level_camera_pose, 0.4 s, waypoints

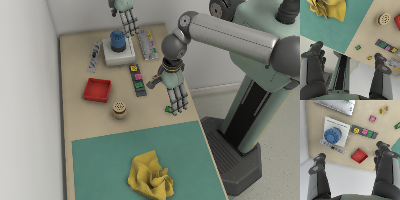R -82 820 993, 0 100 -1, 57 -1 -82, 126, tips 0 -75 145, 23 74 147, 0 74 147, -23 74 147. L 97 825 616, 1 100 -1, -57 1 82, 126, tips 0 76 145, 23 -74 147, 0 -74 147, -23 -74 147. Base. Camera 1101, 3 81 58, 100 -4 0
R480705498500600499557499418126t500500500i500500500m500500500r500500500 L524706404501600499443501582126t500500500i500500500m500500500r500500500 B500500500

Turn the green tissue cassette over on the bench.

R480704495500600500557500418126 L525707401500600500443500582126 B523592587
